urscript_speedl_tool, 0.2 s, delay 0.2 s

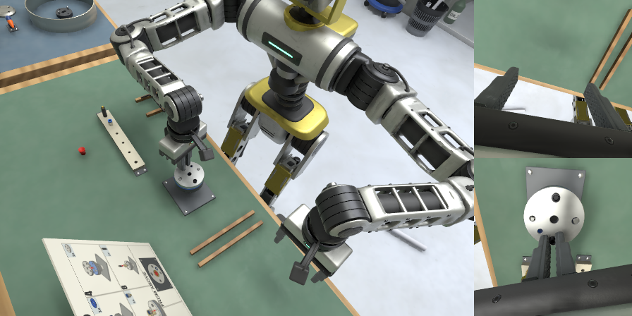R -46 652 436, 0 100 0, -59 0 -80, 9. L 203 584 190, 0 100 0, -67 0 74, 90. Base. Camera 756, 11 81 58, 99 -14 0

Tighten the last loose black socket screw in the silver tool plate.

speedl(in_tool([0.000, 0.000, 0.000, 0.00, 0.00, 0.02]), a=5) # right
rq_move(202) # right
speedl(in_tool([0.000, 0.000, 0.000, 0.00, 0.00, 0.00]), a=5) # left
rq_move(47) # left
set_base([0.000, 0.000, 0.00])
